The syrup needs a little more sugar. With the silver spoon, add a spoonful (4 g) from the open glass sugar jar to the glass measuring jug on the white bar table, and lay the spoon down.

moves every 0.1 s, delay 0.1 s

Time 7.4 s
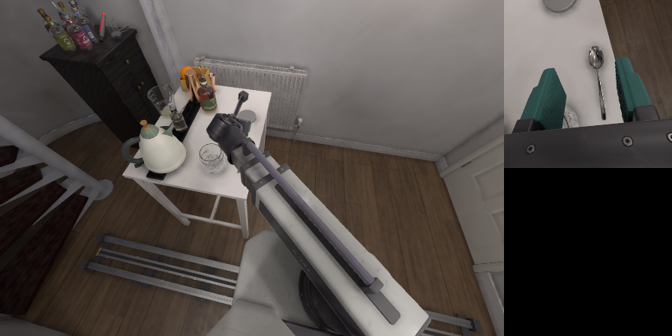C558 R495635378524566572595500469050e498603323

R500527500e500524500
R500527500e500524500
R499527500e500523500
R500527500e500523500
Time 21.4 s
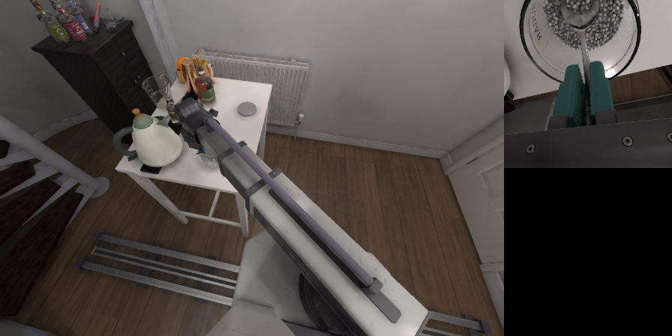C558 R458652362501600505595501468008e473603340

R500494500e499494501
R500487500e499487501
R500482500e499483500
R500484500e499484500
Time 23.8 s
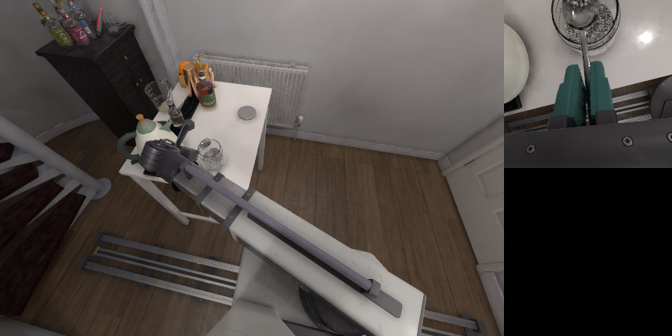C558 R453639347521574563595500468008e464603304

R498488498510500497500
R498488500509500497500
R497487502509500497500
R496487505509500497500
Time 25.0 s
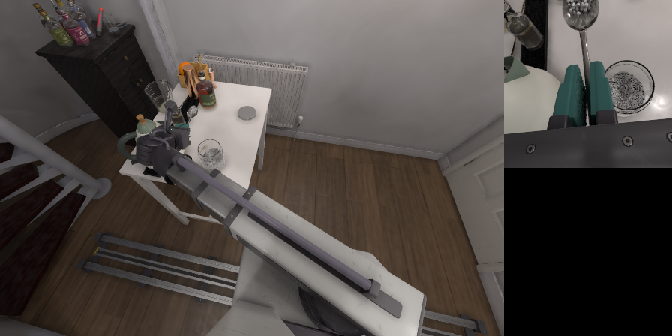C558 R445627372510549587599500489008e461603314

R488499557501482500500
R487499556500482500500
R485499555500482501500
R480499554500483501500
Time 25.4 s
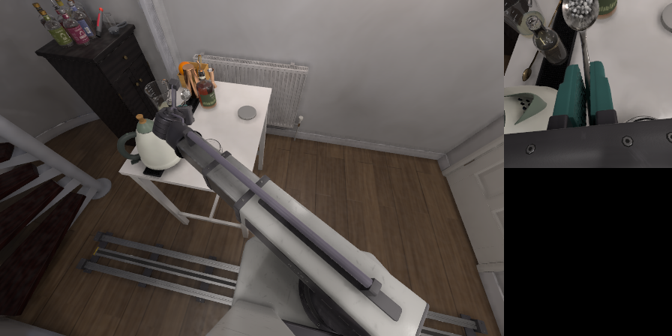C558 R439626397485548586599500517008e463603334

R475499552500485500500
R470500549499486500500
R467501547499487500500
R464502545498488500500
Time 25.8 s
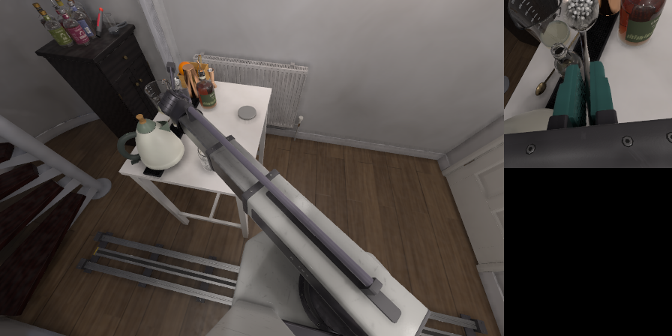C558 R426627417470550581594499535008e458603355

R462504542498489500500
R458505540497490499500
R458505537497491499500
R460504533497492499500
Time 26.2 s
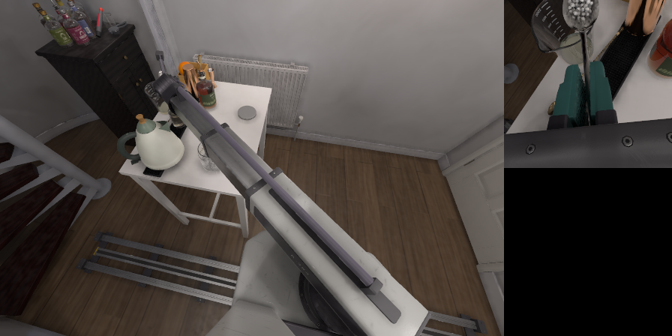C558 R412629431461553576589499546008e446603375

R464503527497493499500
R474502519
R484501511499498500500
R492501505
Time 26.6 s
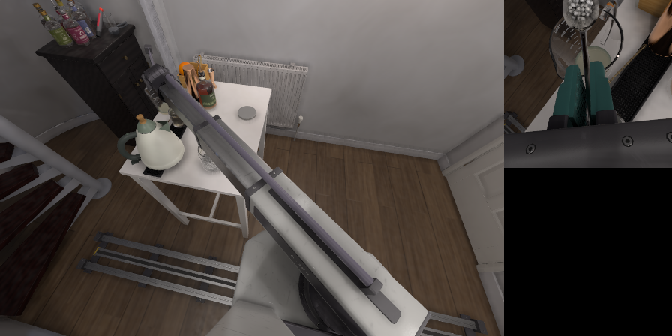C558 R400630440457556571586500552008e437603385

R497501501500499500500
R500500500
hold
hold
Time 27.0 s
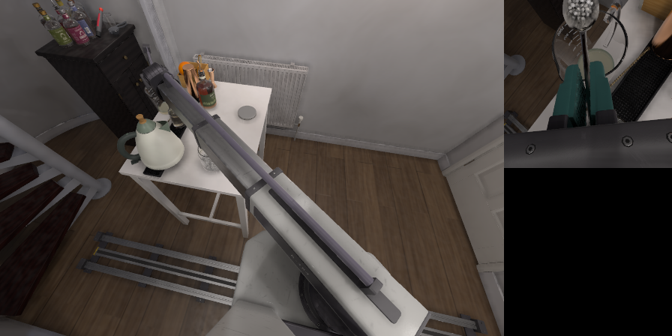C558 R400630440457555571585500552008e437603386

hold
hold
R499501499498501502500
R498503499495503503500
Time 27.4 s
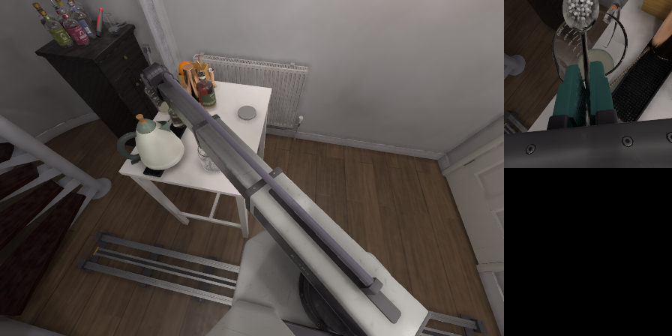C558 R400630440456556571585501552008e437603386

R496507498490505506500
R495510496485508509500
R493512496481510512500
R492512496479512514500
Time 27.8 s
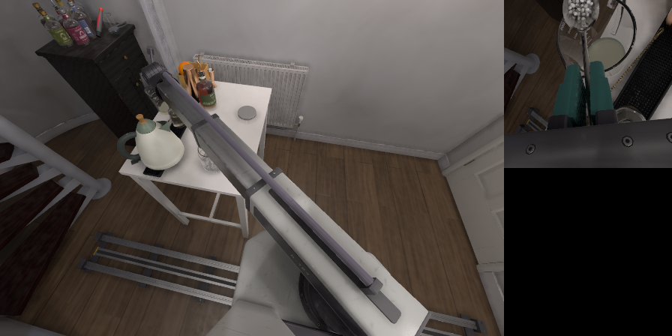C558 R398634438456563564589520541008e435603388

R491510497479514515500
R491508497480516515500
R492504498482516516500
R492501499483517517500
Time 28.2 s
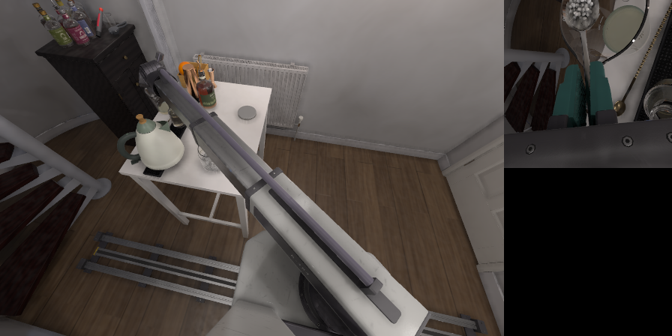C558 R394637437453570554586551508008e432603391

R492498500485517519500
R492496500487518519500
R494494501488518520500
R494493502488518520500
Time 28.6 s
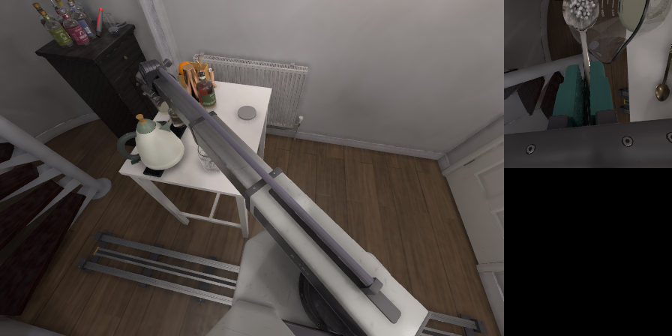C558 R391636437449567553570569480008e432603392

R495493503488517520500
R495493503488517520500
R496492504488518520500
R497492504488519520500
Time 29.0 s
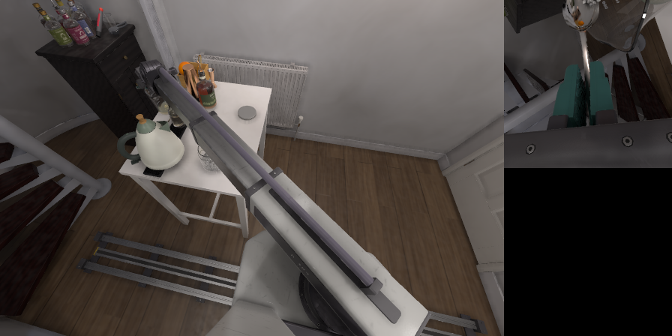C558 R389633439444562555539579452008e432603392

R498492504488518519500
R498493505489517519500
R499493505490516518500
R500495505491514516500
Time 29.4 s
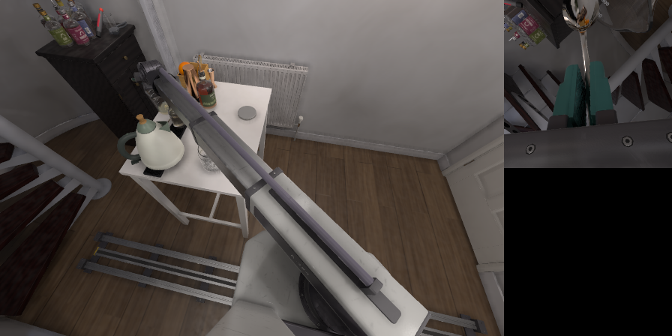C558 R388630441443555561500574433008e432603392

R500495503493510511500
R500497502496506507500
R500499501498503503500
hold
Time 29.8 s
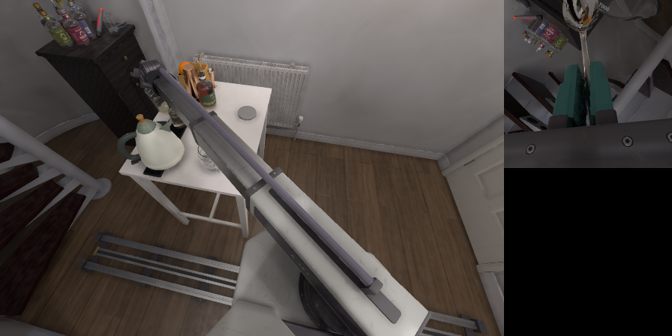C558 R388629442443554562489570429008e432603392

hold
R500499500500500500500
hold
R500499499501500499500
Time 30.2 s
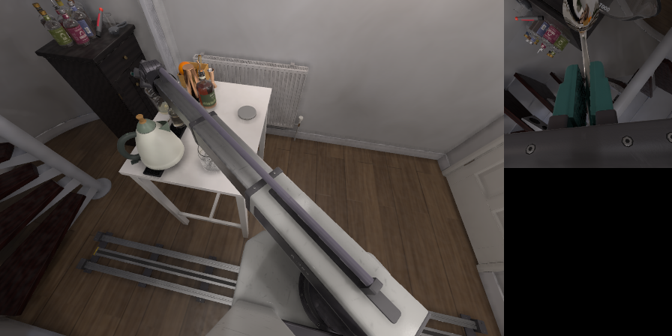C558 R388629442443553562489570429008e432603392

R501499498502498498500
R503498495505496496500
R506497492509494493500
R509496488514492489500
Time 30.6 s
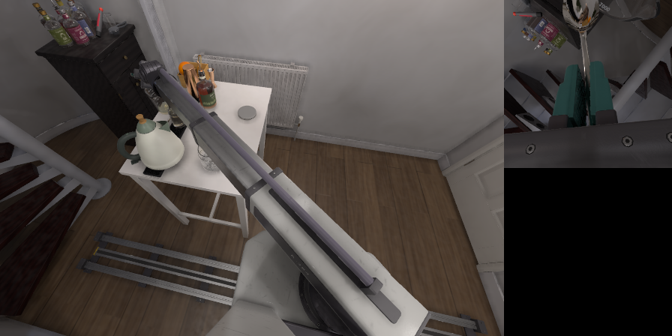C558 R390628439443552563498577436008e433603390

R514495484517490485500
R522496481519489481500
R530498480519491479500
R539499479517493478500
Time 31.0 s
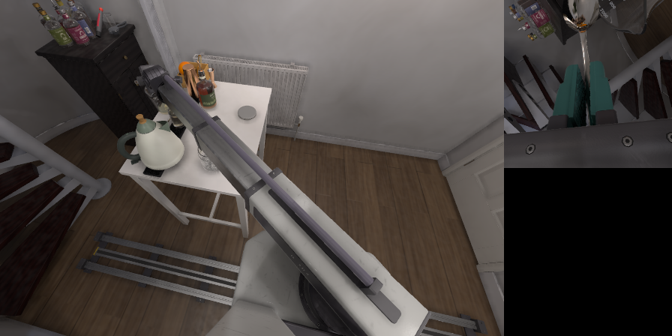C558 R398627433446549568524587456008e440603380

R547500479515496478500
R554501479513498479500
R558501480510500481500
R559501481508501482500
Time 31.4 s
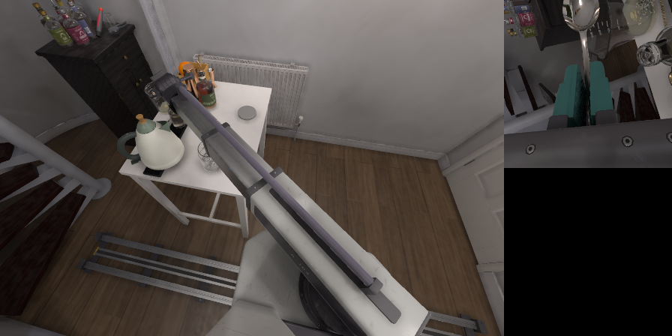C558 R419627424457550575551582474008e455603368

R558501482507502483500
R558502482506502483500
R559503481505503483500
R558504480504503481500
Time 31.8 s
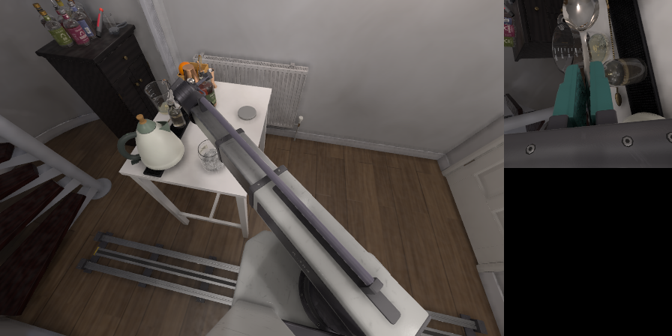C558 R442628417471552581569569480008e471603357

R557504478503503479500
R554505473502504478500
R551506466500504477500
R546506460498504477500
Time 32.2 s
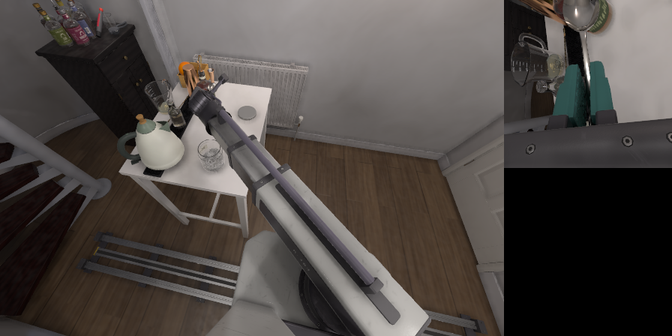C558 R467630403494555583588543478008e483603344

R542506456496504478500
R541506455494504479500
R541507457493504481500
R540507463492504483500
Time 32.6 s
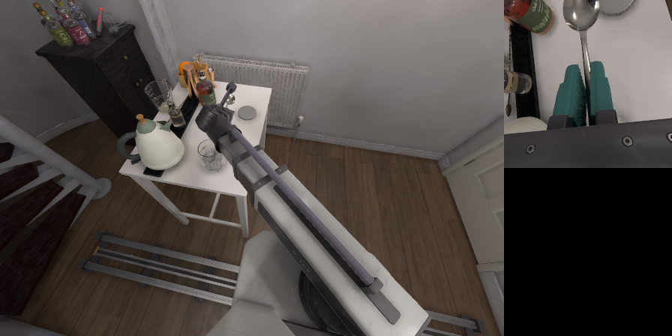C558 R484632386514560578595514472008e491603329

R536506472493503487500
R528504481494503491500
R519503489496502495500
R511502495497502497500
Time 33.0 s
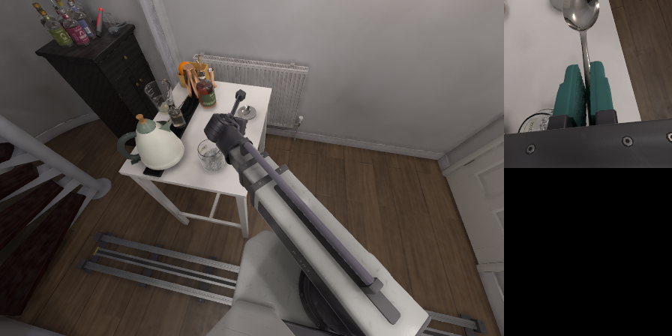C558 R494634379523564574595501469008e497603322

hold
hold
hold
R500501500
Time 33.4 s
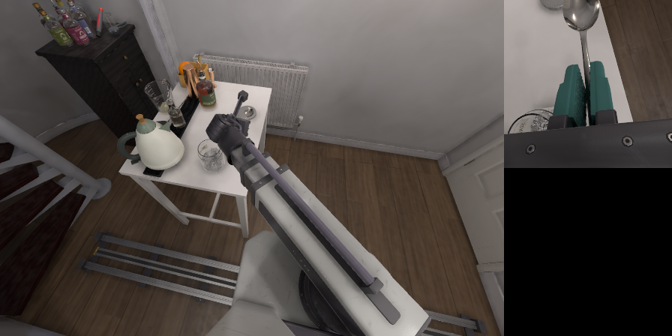C558 R495634378524564573595500468008e497603323

R500505500e501505500
R500511500e500511499
R500518500e500518499
R500522500e500521500
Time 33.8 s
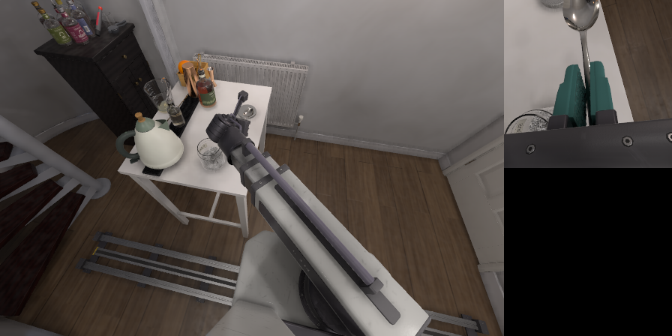C558 R495634378524564573595500468008e497603323

R500527500e501523501
R500530500e501523502
R500530500e501523502
R500528500e500524500
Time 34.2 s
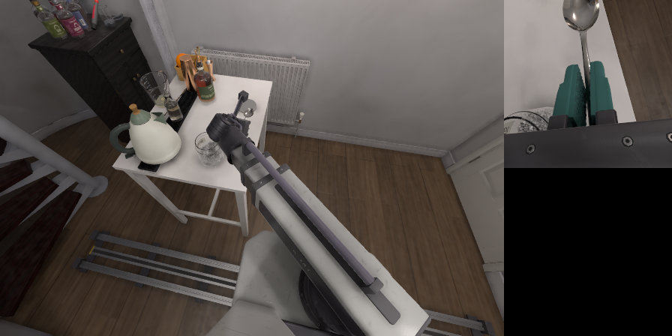C558 R495635378524566571595500468008e497602323

R499528500e500523500
R499527499e500523500
R500527500e500523499
R500528500e501523500
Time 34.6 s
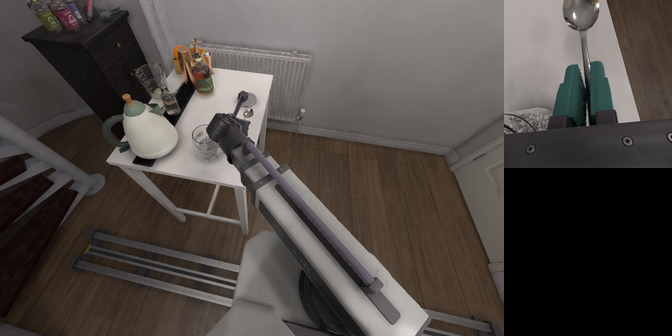C558 R495635378524566572595500468008e497602323

R500527500e501523500
R500527500e501524500
R500527500e501523500
R500527500e501524500
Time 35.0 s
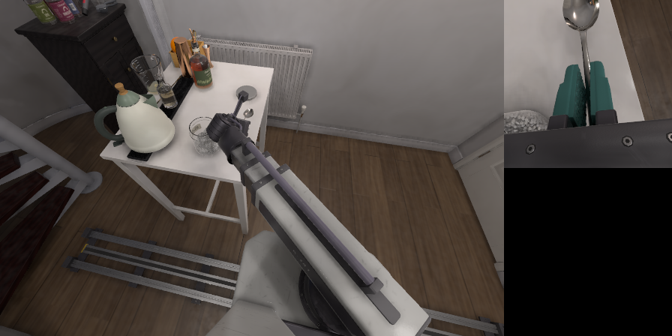C558 R495635378524566572595500468008e497603323

R500528500e501524500
R500528500e501524500
R500526500e501523499
R500521500e500523497
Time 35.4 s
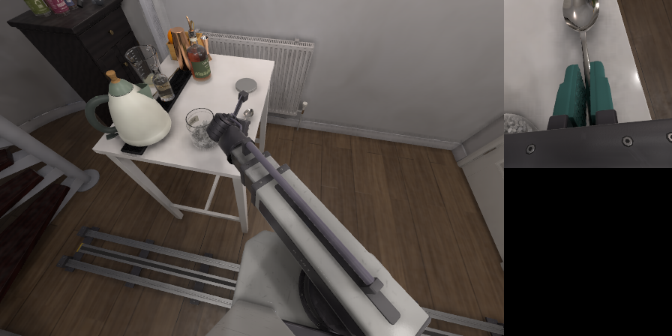C558 R495635378524565572595500468008e497602323

R500514499e500517497
R500507499e500508499
R500501500
hold
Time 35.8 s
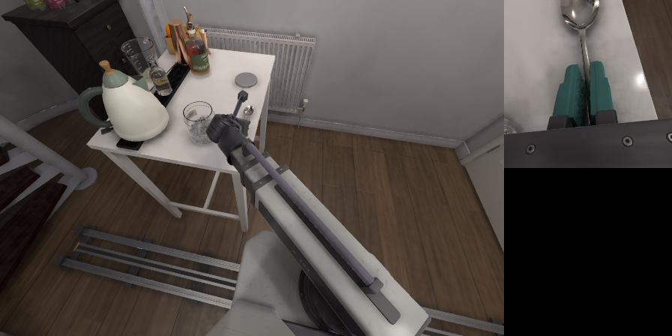C558 R495634378524564573595500468008e497603322

hold
hold
R500500500500499500540
R500500500500499500540
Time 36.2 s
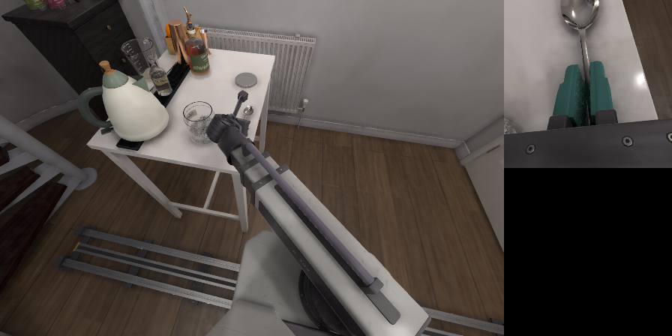C558 R495634378524564573595500468008e497603322

R500500500500500500540
R500500500500501500540
R500500500500500500540
R500500500500500500535
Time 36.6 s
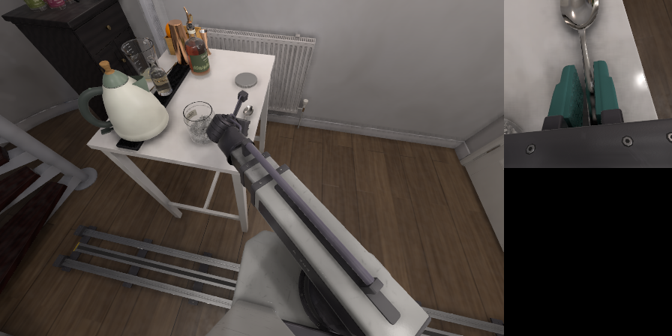C558 R495634378524564573595500468023e497603322

hold
hold
hold
hold
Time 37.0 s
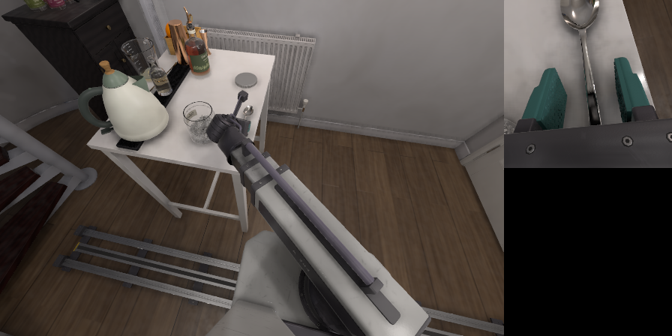C558 R495634378524564573595500468049e497603322

hold
hold
R500499500
R500495500e501495500
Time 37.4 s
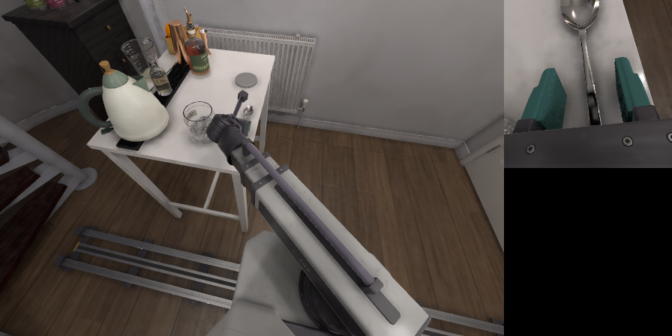C558 R495634378524564573595500468049e497603322

R500488500e501488500
R500481500e500481500
R500475500e500478499
R500470500e500476498
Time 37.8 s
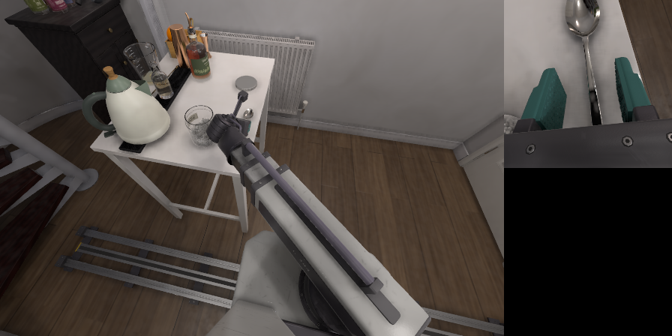C558 R495634378524564573595500468049e497603322

R500470500e500476498
R500472500e500477499
R500473500e500477500
R500473500e500477500
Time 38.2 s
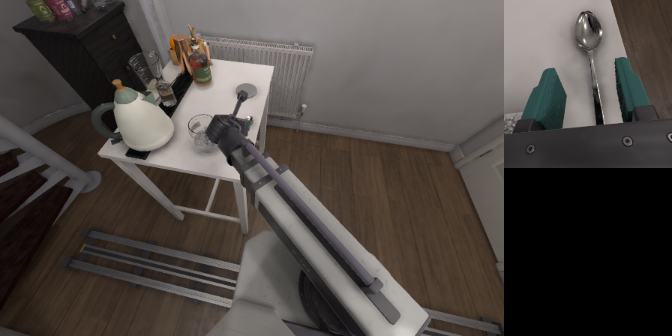C558 R495633378525563574595500468049e497603322

R500472500e500477499
R500472500e500477499
R500473500e501477500
R500474500e501477500
